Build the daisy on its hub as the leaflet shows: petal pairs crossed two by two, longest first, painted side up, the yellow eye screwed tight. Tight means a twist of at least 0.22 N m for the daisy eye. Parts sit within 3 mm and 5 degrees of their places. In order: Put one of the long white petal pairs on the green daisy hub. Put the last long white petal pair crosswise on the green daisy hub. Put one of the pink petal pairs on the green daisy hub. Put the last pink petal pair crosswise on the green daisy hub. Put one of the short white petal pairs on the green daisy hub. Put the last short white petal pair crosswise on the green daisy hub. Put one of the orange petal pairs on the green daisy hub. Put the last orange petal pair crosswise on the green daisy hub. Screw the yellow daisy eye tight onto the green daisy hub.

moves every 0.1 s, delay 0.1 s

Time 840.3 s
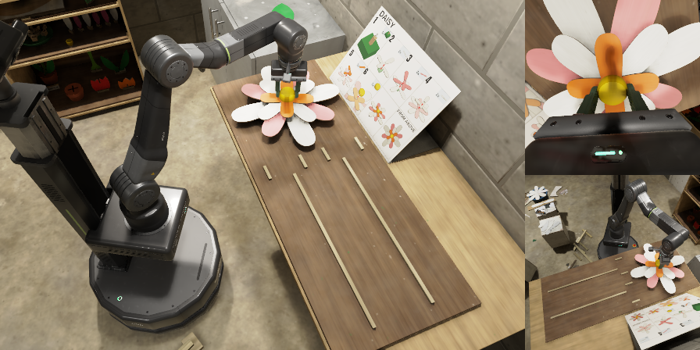C556 R521745493501600500401500514051e441672449

R498500499500555501500
R498500499500556501500
R498500499500556501500
R498500499500556500500
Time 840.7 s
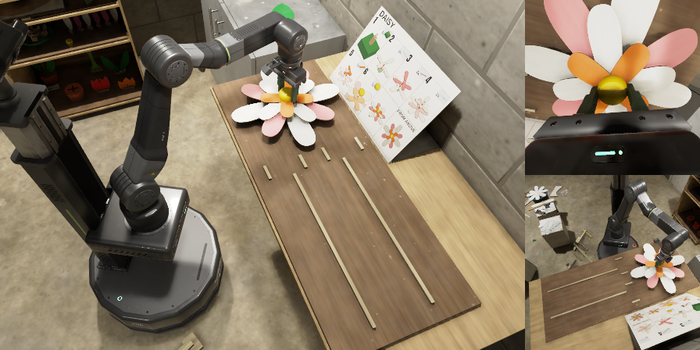C556 R522745493501600500443500582051e441672449

R498500499500555500500
R498500499500555501500
R498500499500556501500
R498500499500556501500
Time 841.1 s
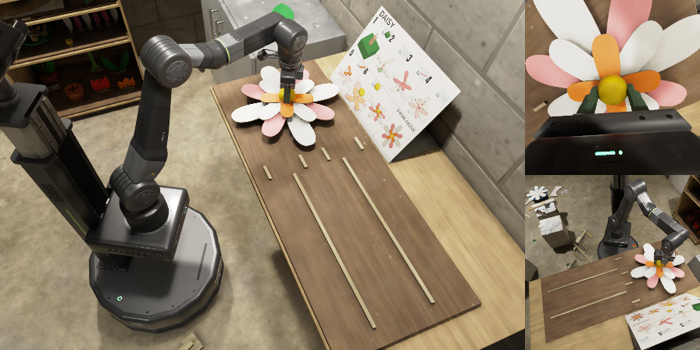C556 R522745493500600501521499598051e440672449

R498500500500555500500
R498500500500555500500
R498500500500556501500
R498500500500556501500
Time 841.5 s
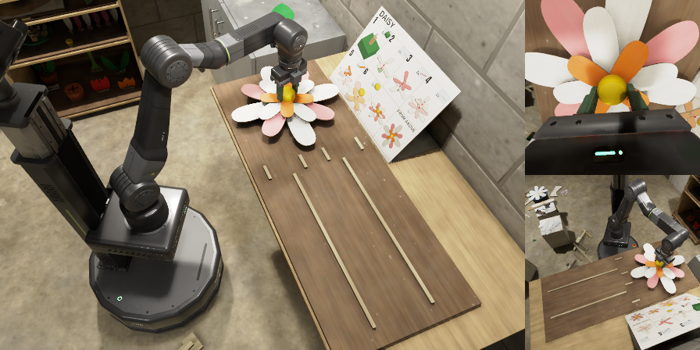C556 R522745493501600500586499551051e441672449

R498499500500556500500
R498499500500555500500
R498499500500555500500
R498499500501552500514
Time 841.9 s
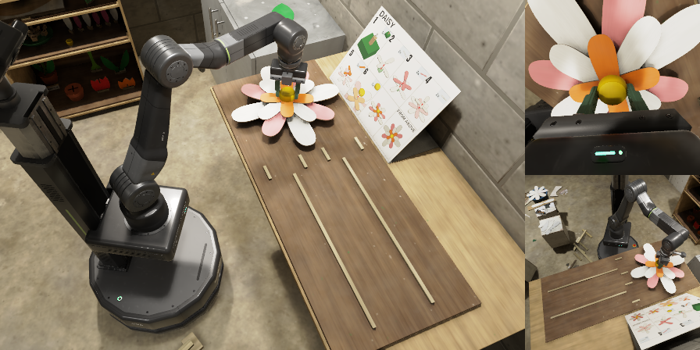C556 R521745493501600500596499472051e441672449

R499499500501534500511
R499499500500509500500
R499499500500479500500
R499499500500457500500
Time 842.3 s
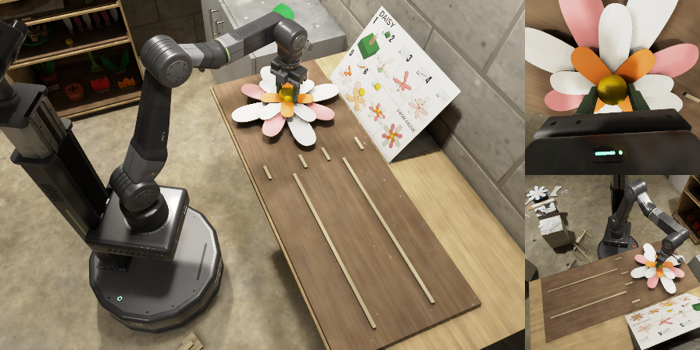C556 R521745493500600500581499441063e441672449

R499499499500447500500
R499499499500444500500
R499499499500444500500
R499499499500444500500
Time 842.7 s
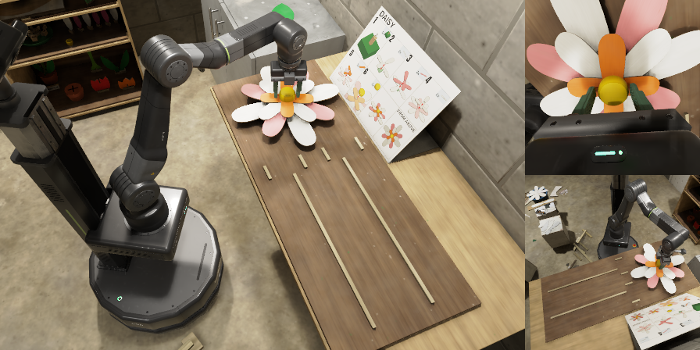C556 R521745493501600500599499514062e440672449

R499499499500444500500
R499499499500445500500
R500500499500445500500
R500500499500444500500
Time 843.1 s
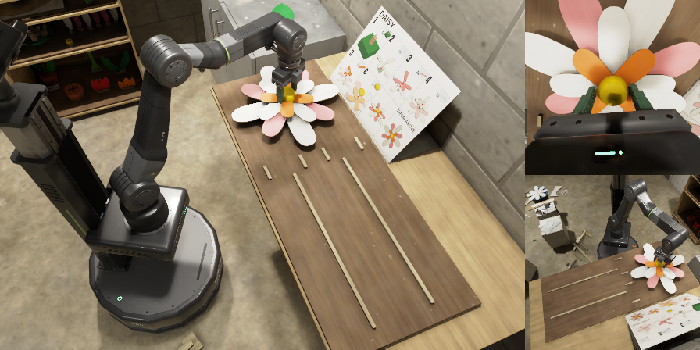C556 R521745493501600500557500582062e440672449

R499499500500444500500
R499499500500445500500
R499499499500445500500
R499499499500444500500
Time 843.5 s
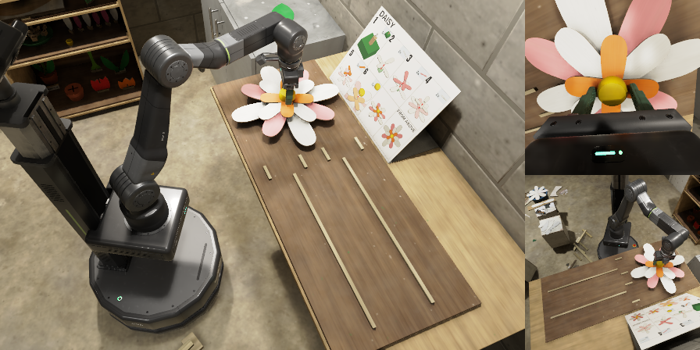C556 R521745493500600500479500598062e441672449

R499499499500444500500
R499499499500444500500
R499499499500445500500
R499499499500445499500
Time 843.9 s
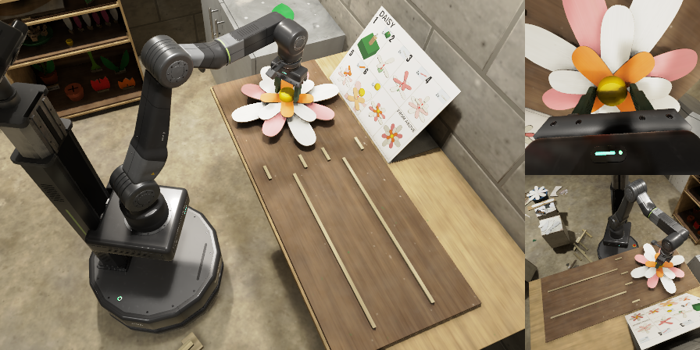C556 R521745493500600500414499550062e441672449

R499499499500444499500
R499499499500444500500
R499499500500445500500
R500500500500445500500
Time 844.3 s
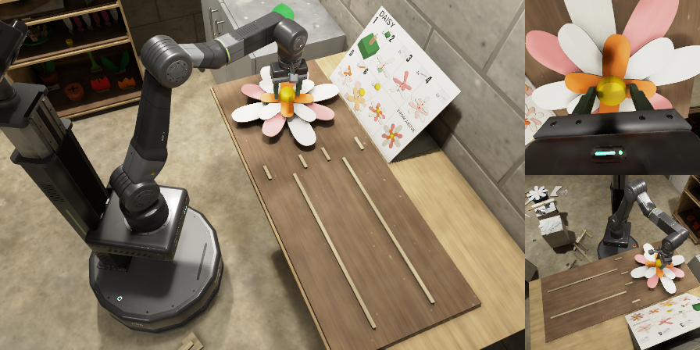C556 R521745493500600500404500471062e441672449

R499499499500444499500
R499499499500444499500
R499499499500445500500
R500499499500445500500
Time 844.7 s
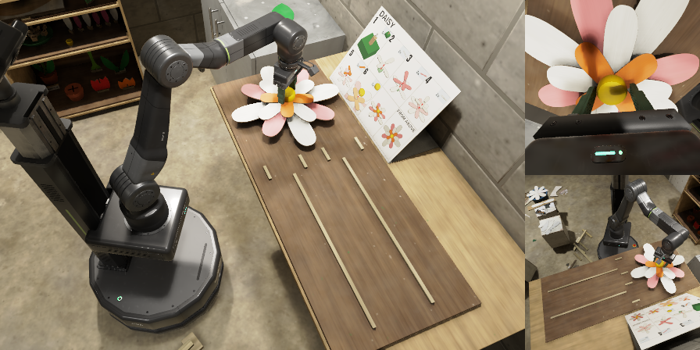C556 R521745493500600500456500410062e440672449

R499499499500444500500
R499499499500448500460
R499499499500467500460
R499499499500487500460
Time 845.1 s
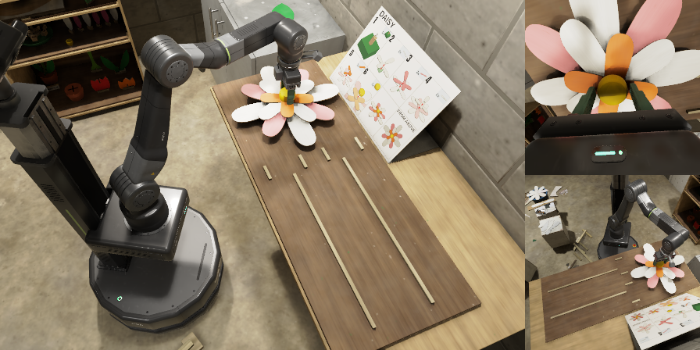C556 R521745493500600500530500405062e441672449

hold
R499500500500500500460
R499499500500500500490
R499499500500500500490
R499500499501500500490
hold
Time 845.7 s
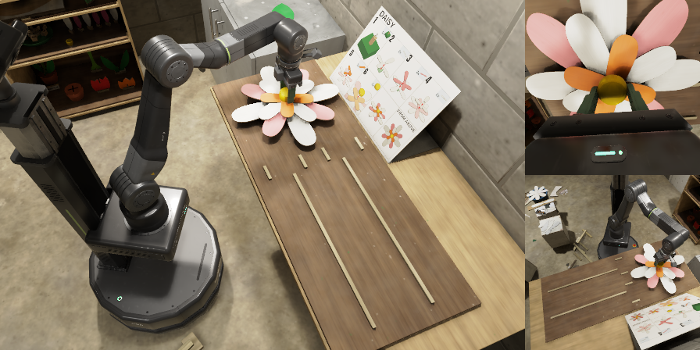C556 R521745493500600500535500407051e441672449

hold
hold
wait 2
R499500500500523500500
R499500500500546500500
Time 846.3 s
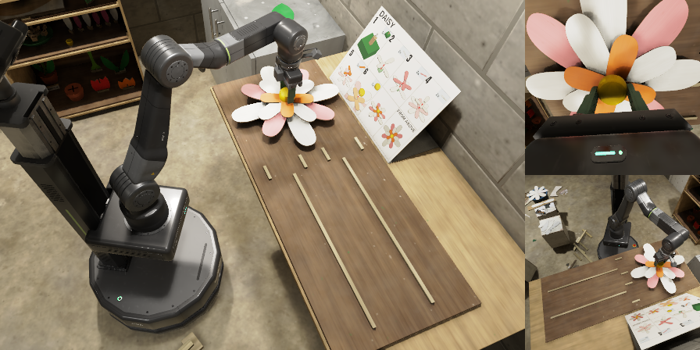C556 R521745493500600500536500407051e441672449

R499500499500555500500
R499500499500556500500
R499500499500556500500
R499500499500556500500
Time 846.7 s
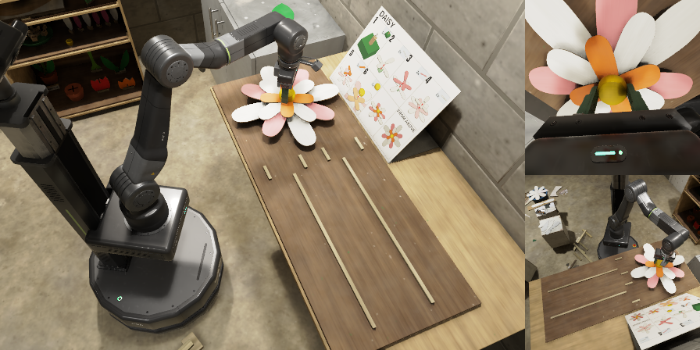C556 R521745493500600500463500407051e441672449

R499500499500555500500
R499500499500555500500
R499500498500556500500
R499500498500556500500
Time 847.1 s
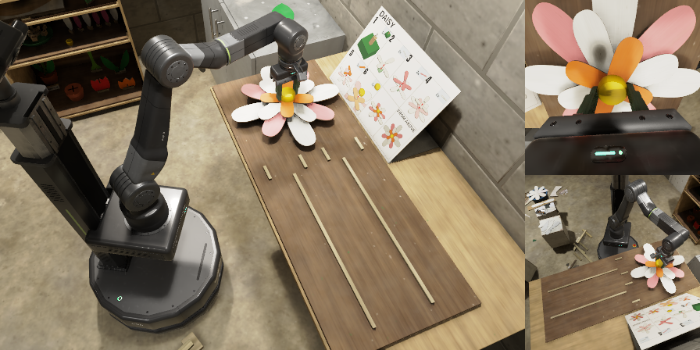C556 R521745493500600500407500463051e441672449

R498500498500556500500
R498500498500556500500
R498500499500556500500
R498500499500555501500
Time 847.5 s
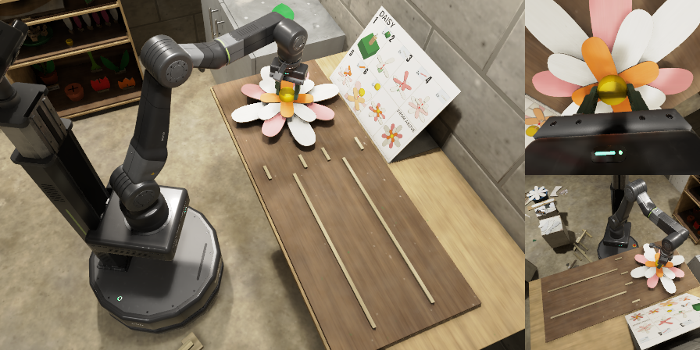C556 R521745493501600501410500544051e440672449

R498500499500555501500
R498500499500556501500
R498500499500556501500
R498500499500556501500
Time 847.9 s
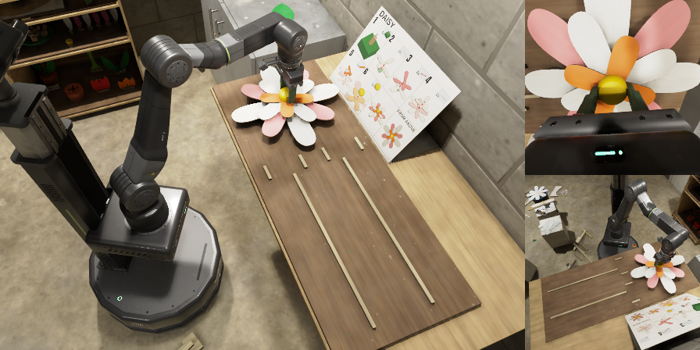C556 R522745493501600501471500596051e441672449

R497500499500555501500
R497500499500555500500
R497500499500556500500
R498500500500556501500
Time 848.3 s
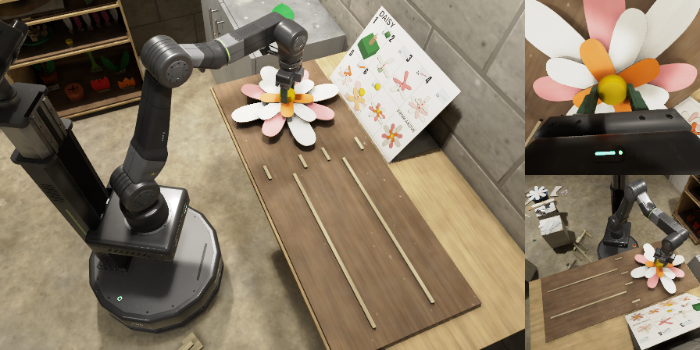C556 R522745493501600500550499587051e440672449

R498500500500556501500
R498500500500555500500
R498500500501555500500
R498500500501556500500
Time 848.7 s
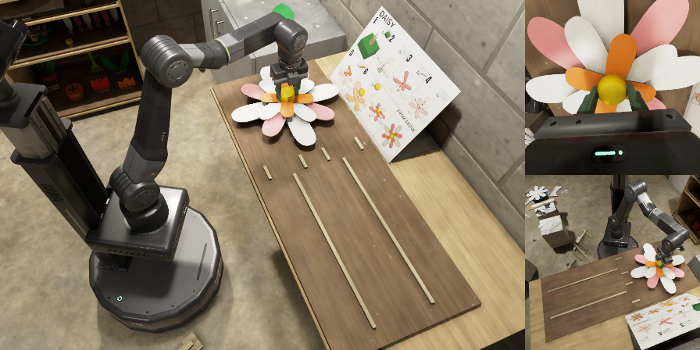C556 R521745493500600500598500522051e441672449

R498500500501556500500
R498500500500552500514
R499499500500533500511
R499499500500509500500
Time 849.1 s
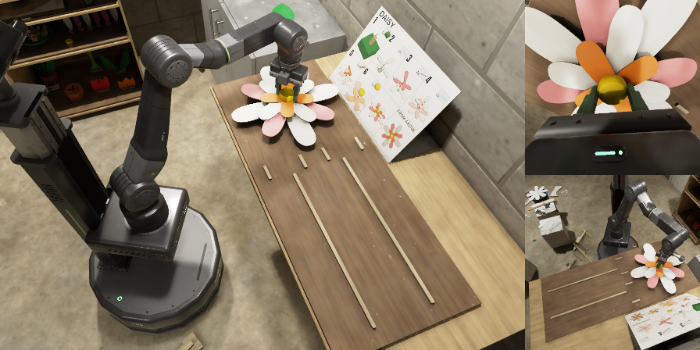C556 R521745493500600500584500445051e441672449

R499499500501480500500
R499499500501457500500
R499499499500446500500
R499499499500444500500
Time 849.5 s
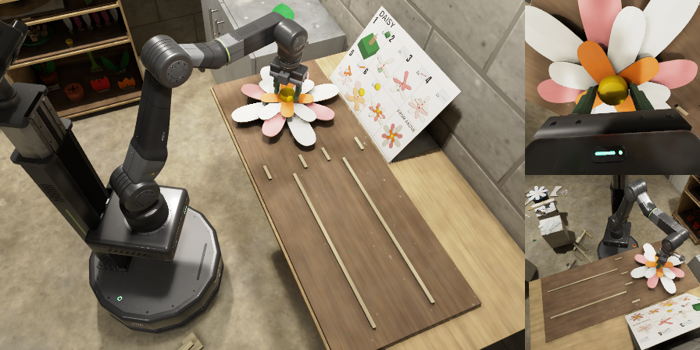C556 R521745493500600500593500463062e441672449

R499499499500444500500
R500499499500444500500
R499499499500445500500
R499500499500445500500
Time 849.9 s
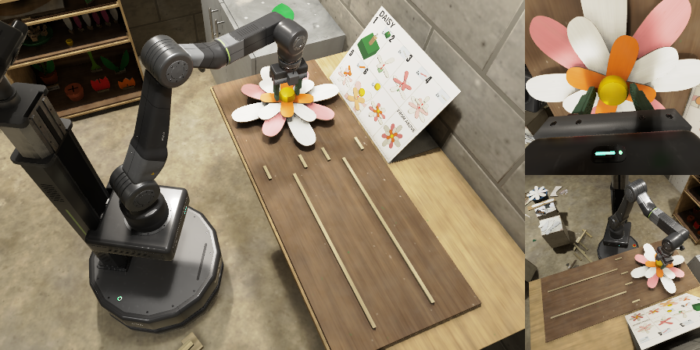C556 R521745493500600500590500544062e441672449

R499499499500444500500
R499499500500444500500
R499499500500445500500
R499499499500445500500
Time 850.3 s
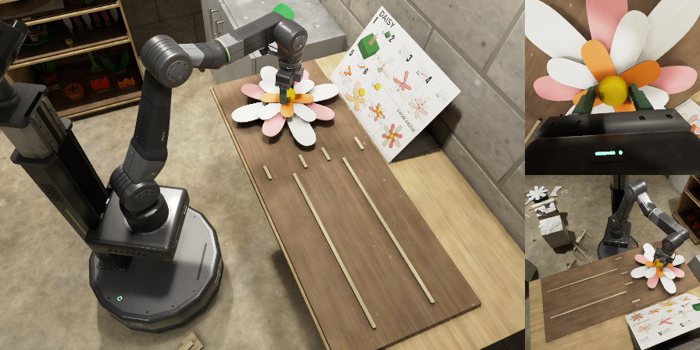C556 R521745493500600500529500596062e441672449

R500499499500444500500
R500499499500444500500
R499500499500444500500
R499499499500445500500
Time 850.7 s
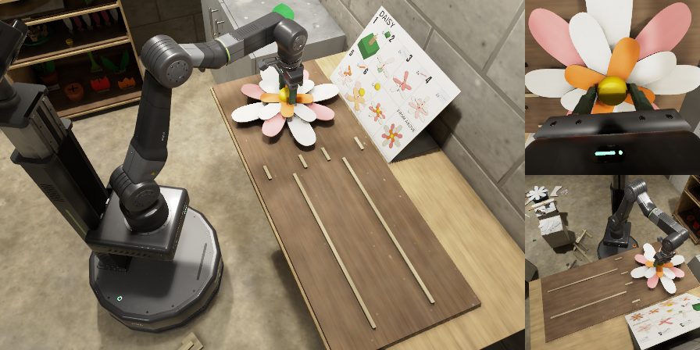C556 R521745493500600500450500586062e441672449

R499499499500445500500
R499499500500444500500
R499499499500444500500
R499499499500445500500
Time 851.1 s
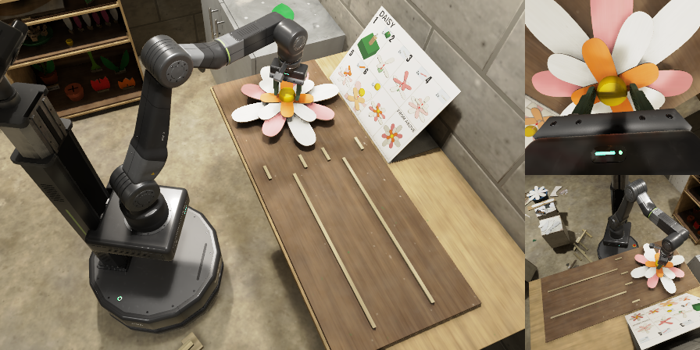C556 R521745493500600500402500522062e441672449

R499499499500445500500
R499499500500444500500
R499499500500444500500
R499500499500445500500
